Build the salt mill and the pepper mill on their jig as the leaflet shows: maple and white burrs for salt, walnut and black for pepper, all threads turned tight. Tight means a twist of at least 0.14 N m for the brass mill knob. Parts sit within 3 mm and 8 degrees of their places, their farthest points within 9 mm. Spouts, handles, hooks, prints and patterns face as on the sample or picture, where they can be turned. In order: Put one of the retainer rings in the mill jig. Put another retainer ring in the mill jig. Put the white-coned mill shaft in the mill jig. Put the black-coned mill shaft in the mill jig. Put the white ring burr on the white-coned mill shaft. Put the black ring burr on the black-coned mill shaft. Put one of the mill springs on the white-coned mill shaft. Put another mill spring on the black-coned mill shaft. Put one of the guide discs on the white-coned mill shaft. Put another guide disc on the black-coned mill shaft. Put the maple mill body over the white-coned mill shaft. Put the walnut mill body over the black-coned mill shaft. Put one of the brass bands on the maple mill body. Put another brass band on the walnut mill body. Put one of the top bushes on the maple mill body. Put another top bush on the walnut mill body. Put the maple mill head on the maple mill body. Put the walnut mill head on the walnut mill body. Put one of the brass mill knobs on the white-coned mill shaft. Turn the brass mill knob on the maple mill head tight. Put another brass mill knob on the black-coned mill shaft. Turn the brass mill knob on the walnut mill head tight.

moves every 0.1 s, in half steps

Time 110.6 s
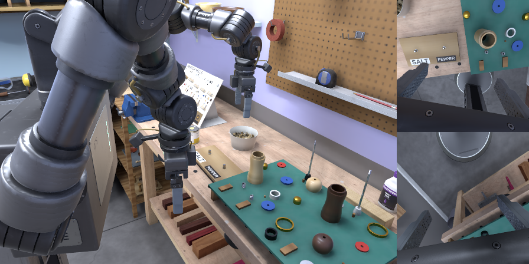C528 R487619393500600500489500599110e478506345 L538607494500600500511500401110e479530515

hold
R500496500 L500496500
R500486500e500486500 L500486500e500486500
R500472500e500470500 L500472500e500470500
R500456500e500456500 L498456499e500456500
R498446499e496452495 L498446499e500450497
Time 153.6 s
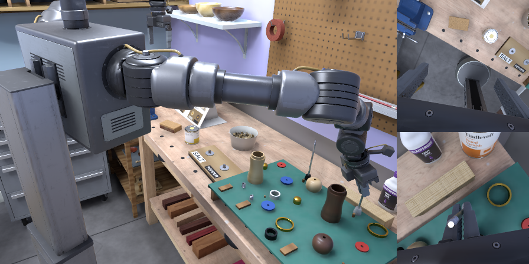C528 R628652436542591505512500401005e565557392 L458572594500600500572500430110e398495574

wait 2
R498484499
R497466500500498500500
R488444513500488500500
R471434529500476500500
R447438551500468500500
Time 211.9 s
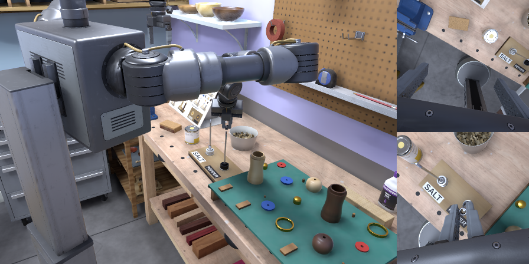C528 R528633513507590542599500485012e562552441 L458572594500600500572500430110e398495574

R498506499
R498516499
R498526499
R500536500
R500558500
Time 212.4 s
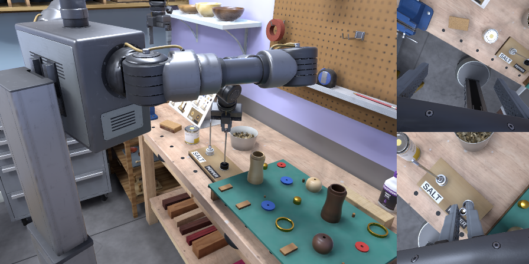C528 R528637514507590542599500485012e562555441 L458572594500600500572500430110e398495574

R500578500
R500592500
R500594500500500500500e493562500
R500592497e490564497
R500588497e488562496
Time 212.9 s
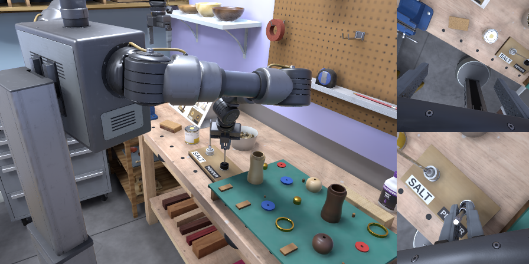C528 R528658514506591542599500485012e561570441 L458572594500600500572500430110e398495574

R500572497e490552493
R500556500
R500536500
R500524500
R500512500
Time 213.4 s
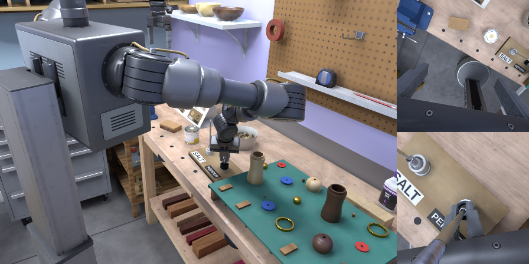C528 R528671514506591542599500485012e559579440 L458572594500600500572500430110e398495574

hold
hold
hold
R500502500500500500518
hold
hold
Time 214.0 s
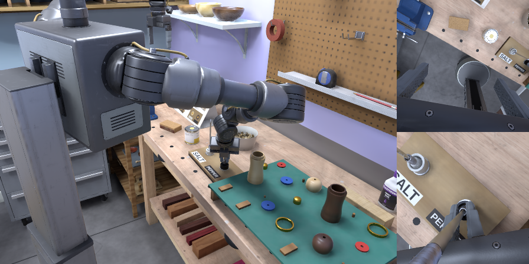C528 R527672513507591542599500485013e559580440 L457572594500600500572500430110e398495574

hold
R500498500
hold
hold
hold
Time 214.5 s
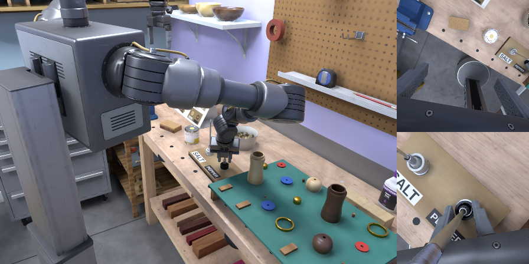C528 R527672513507591542599500485030e559580440 L458572594500600500572500430110e398495574

R501492486500506500522
R502486467500514500500
R509476434500524500500
R516472408500530500500
R525472386500530500500
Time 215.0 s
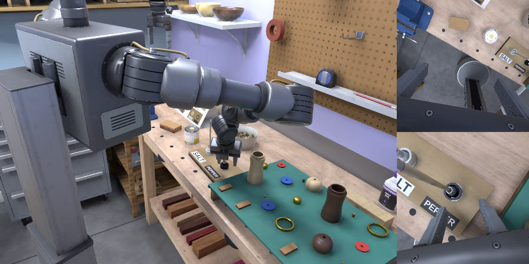C528 R530667500513591540595500469052e561578432 L458572594500600500572500430110e398495574

R528478381500526500500
R531482378499524502500e516478395
R532484379497522500500
R535484382498522499500
R537486383500522500500
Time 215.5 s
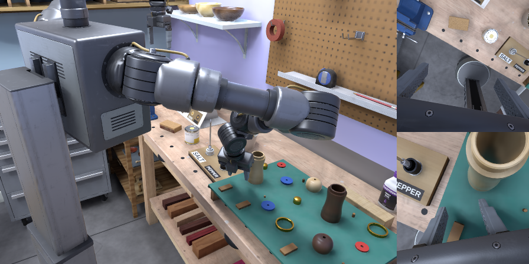C528 R538662471521591537587500451052e565573406 L458572594500600500572500430110e398495574

R541486384500526500500
R547486383500528500500
R558486389500530500500
R566486392500530500500
R572484399500530500500
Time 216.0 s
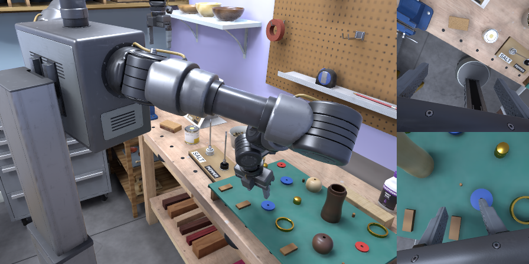C528 R551659444529591531573500432052e558567373 L458572594500600500572500430110e398495574

R578484406500530500500
R587484413500530500500
R594486418498528499500
R602486424498528499500
R605486433500528500500
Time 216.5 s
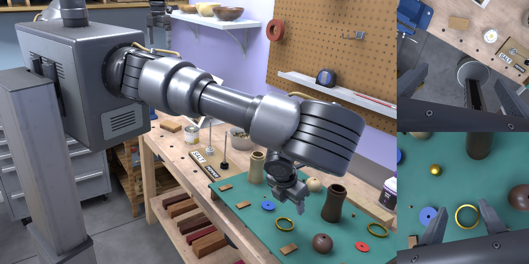C528 R573655423535591523555500416052e547559354 L457572594500600500572500430110e398495574

R608486438500528500500
R609486444500526500500
R612488443498524499500
R611492445498522499500
R608502446500524500500
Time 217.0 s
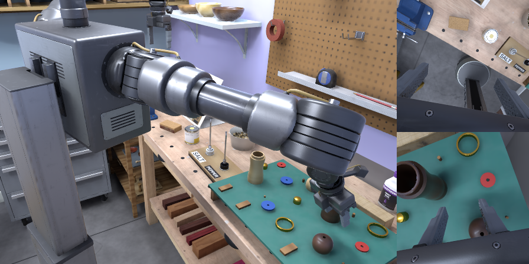C528 R600653410539591515536500407052e546558352 L458572594500600500572500430110e398495574

R602510446501528498500
R582522456500530497500
R562530467498530499500e529510539
R536530482498524499500
R519524492500518497500
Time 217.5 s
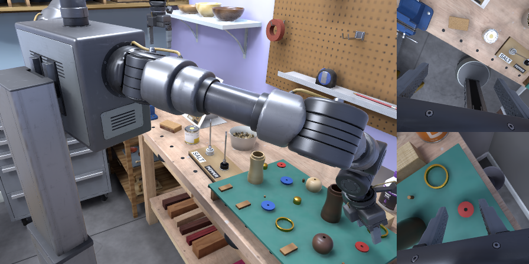C528 R616659401542591506515500401052e551560359 L458572594500600500572500430110e398495574

R502516497500510500500
R500506500500504500500
hold
hold
hold
R499514502
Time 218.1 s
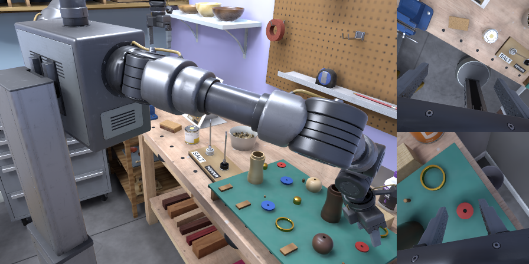C528 R616660401542591505512500401052e552561361 L458572594500600500572500430110e398495574

R499528502
R497540500
R500540500
R500536500
R500526500
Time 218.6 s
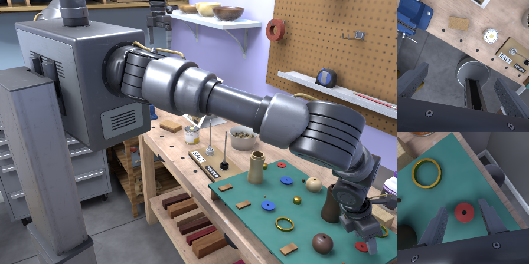C528 R616668401542591504512499401052e553564364 L458572594500600500572500430110e398495574

R499514502
hold
R498500499
hold
hold
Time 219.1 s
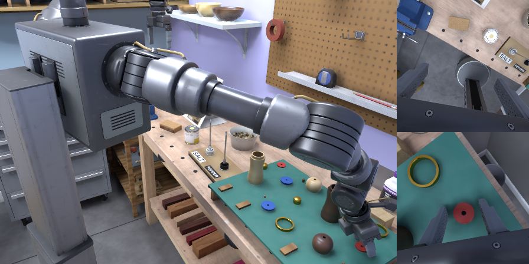C528 R616670401542591504512500401052e554565365 L458572594500600500572500430110e398495574

hold
R500500500500500500477
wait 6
R500498500
hold
hold
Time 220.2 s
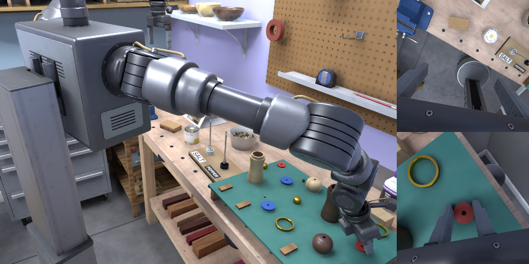C528 R616670401542591504512500401032e554565365 L458572594500600500572500430110e398495574

hold
R499484502500498500500
R498462503500494500500
R494428508500486500500
R487404518500480500500
R476392532500474500500
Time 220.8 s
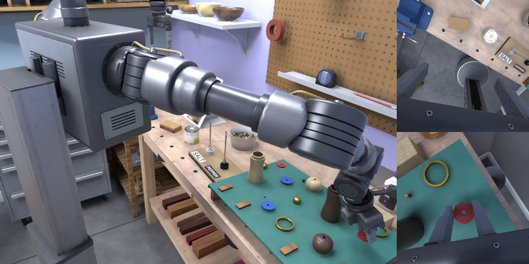C528 R615658402542591508519500402032e551560359 L458572594500600500572500430110e398495574

R466394549500470500500
R454410568500470500500
R444428583500470500500
R434448595499470502500
R429464602499472502500
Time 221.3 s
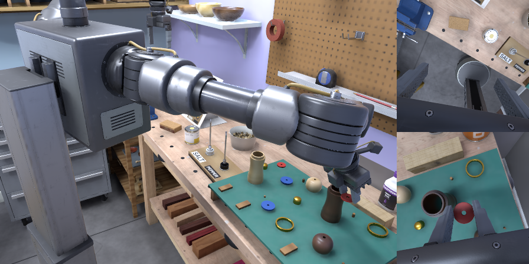C528 R603638419539590518543499410032e548556355 L458572594500600500572500430110e398495574

R428480604500476503500
R427490605502478501500e535498551
R426494607500476500500e539498559
R426494607500476500500e540494570
R425496604500478500500
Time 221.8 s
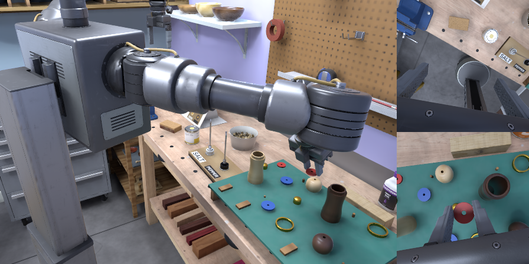C528 R586635444534591525560499420032e556556368 L458572594500600500572500430110e398495574

R425496604502478501500
R426496602500478500500
R425496604499476502500
R426496602499478502500
R424496606500476503500e525494611
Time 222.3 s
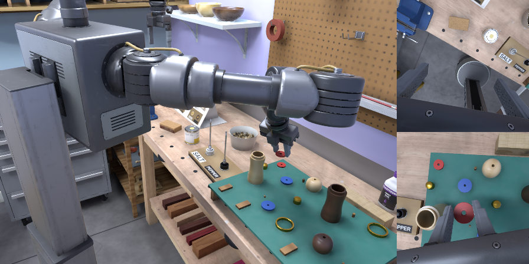C528 R568634469529591531574499433032e565556391 L458572594500600500572500430110e398495574

R425496604502478501500e517490615
R425494604500476500500
R425494601500478500500
R425494601500478500500
R424496603500478500500
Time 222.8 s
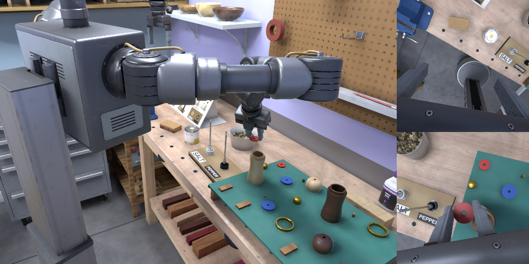C528 R550633494522591536585500448032e567555420 L458572594500600500572500430110e398495574

R426494602500478500500
R426494602502478501500
R425494601502478501500e472494609
R425496601500482500500
R425496601500484500500
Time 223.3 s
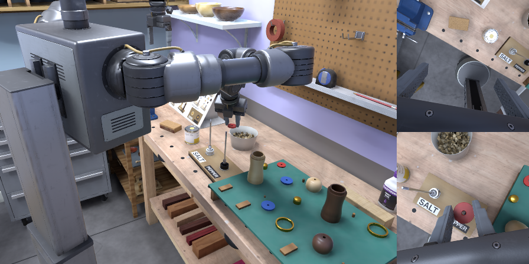C528 R532632519515591539593500464032e560554447 L458572594500600500572500430110e398496574

R428496601500484500500
R428502596502482501500
R439506582503480500500
R451510566503480500500
R469512542500480500500
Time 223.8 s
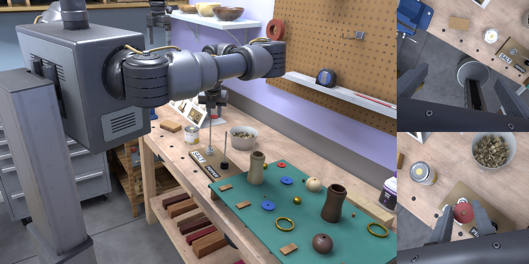C528 R516632540509591541598500478032e549556467 L457572595500600500572500430110e398496574

R481512523500484500500
hold
R499502502503496500500
hold
hold
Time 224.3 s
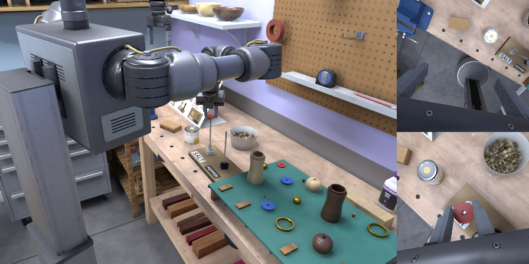C528 R514634543506590542599500486032e548558469 L458572594500600500572500430110e398496574

hold
R500508500
R501516498
R500524497
R500528497
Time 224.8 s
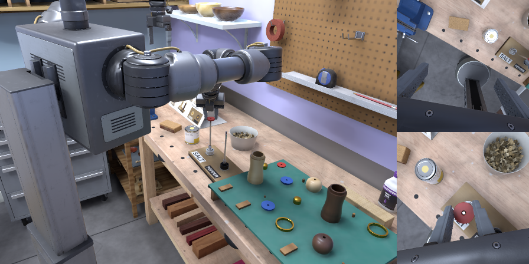C528 R514637543506591542599500486032e548559469 L458572594500600500572500430110e398496574

R500546500
R500566500
R500582500
R501586498
R501584498500500500500
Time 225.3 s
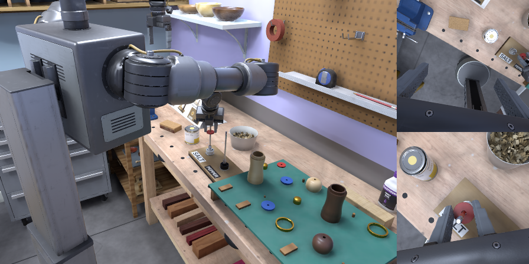C528 R514654543506591542599500486032e547571468 L458572594500600500572500430110e398496574

R501578498
R498564499
R498550499
R498532499
R500522500
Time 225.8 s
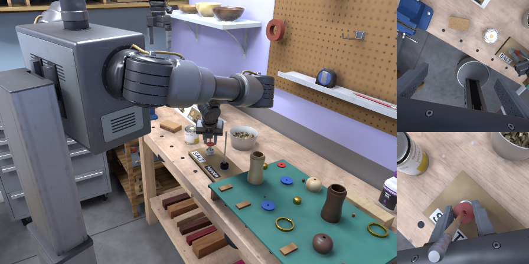C528 R514668543506591542599500486032e545581467 L458572594500600500572500430110e398496574

R500510500
hold
hold
R500502500498500499520
hold
hold
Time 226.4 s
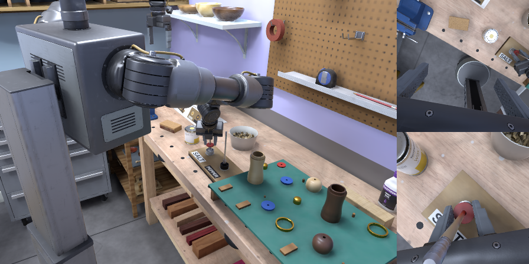C528 R514668543507591542599499486032e544581468 L457572594500600500572500430110e398496574

hold
hold
hold
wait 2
R499484492502504501500
R500464483502508501500
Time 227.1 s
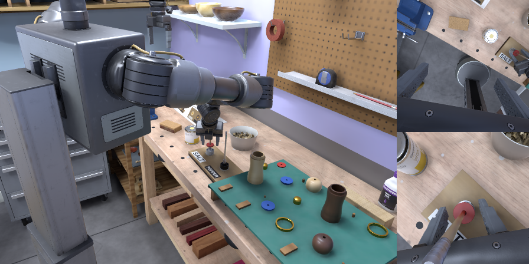C528 R514668543507591542599500485052e544581467 L457572594500600500572500430110e398496574

R505432466500516500500e523454489
R514412451500524500500e528438486
R533404439500530500500
R553412432498534499500
R579434434497536500500
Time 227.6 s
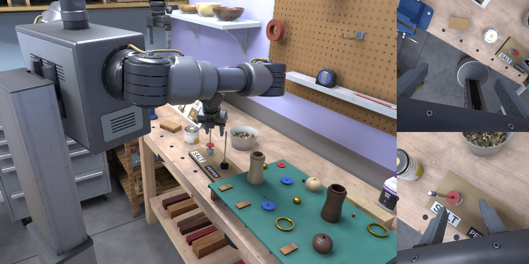C528 R519649531515590540594500466052e551568462 L457572594500600500572500430110e398496574

R601460435497536500500
R615488443499534502500
R621508448500530500500
R621522455500526500500
R621530458498524499500
